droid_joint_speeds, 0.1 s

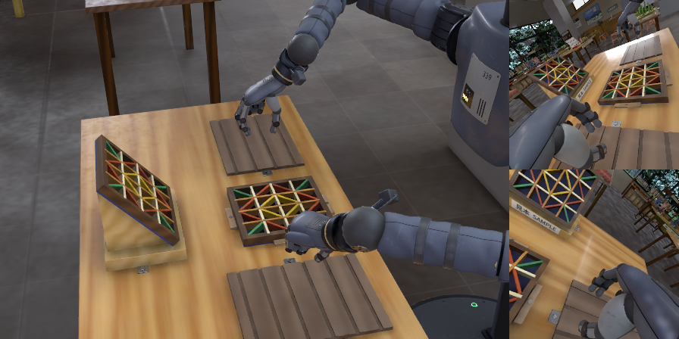R joints 104 60 -111 118 55 -67 78, 540 -258 115, 1 0 -100, 99 -17 1, 46, tips 15 16 125, 24 77 125, 6 77 125, -9 41 66, -21 39 59. L joints 58 61 -63 97 112 -47 -33, 541 203 93, -1 -34 -94, -58 77 -27, 24, tips 15 -27 124, 24 -66 125, 6 -66 126, -10 -40 66, -21 -39 60. Torso joints 632. Base. Camera 832 1222 929, -16 -84 -53, -98 20 -3

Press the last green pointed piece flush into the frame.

done
